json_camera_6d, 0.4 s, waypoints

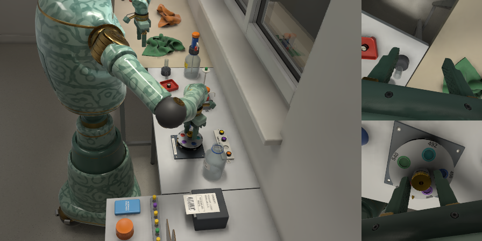R 41 55 1345, -7 74 66, 64 55 -54, 38. L -204 -415 1673, -8 74 66, -38 -64 67, 70. Camera 1004, 8 -75 -66
{"right": {"position": [0.041, 0.055, 1.345], "rotation": [0.767, -0.383, 0.515, 0.637, 0.547, -0.543], "gripper": 0.038}, "left": {"position": [-0.204, -0.415, 1.673], "rotation": [-0.921, 0.200, -0.335, -0.382, -0.639, 0.668], "gripper": 0.070}}

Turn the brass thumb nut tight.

{"right": {"position": [0.040, 0.055, 1.345], "rotation": [-0.019, -0.668, 0.744, 0.997, 0.041, 0.062], "gripper": 0.038}, "left": {"position": [-0.204, -0.415, 1.673], "rotation": [-0.921, 0.200, -0.335, -0.382, -0.639, 0.668], "gripper": 0.070}}
